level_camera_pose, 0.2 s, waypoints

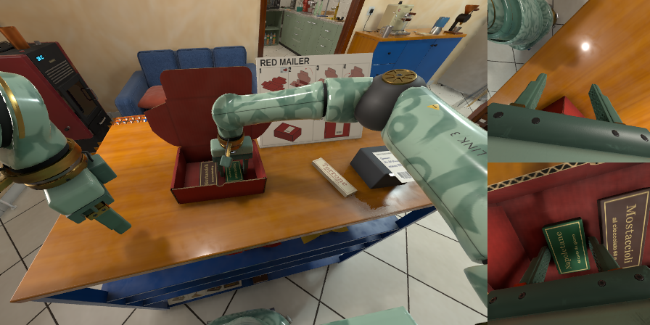R -33 404 341, 0 100 0, -99 0 -15, 63. L -246 290 142, 1 100 0, -75 1 66, 70. Base. Head -9 47. Camera 421, 0 73 68, 100 0 0
R492601335500600500401500485063 L438572286501600500425501566070 B500500500 E500500

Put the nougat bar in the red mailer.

R492597335500600500401500484063 L438572285501600500424501565070 E497500
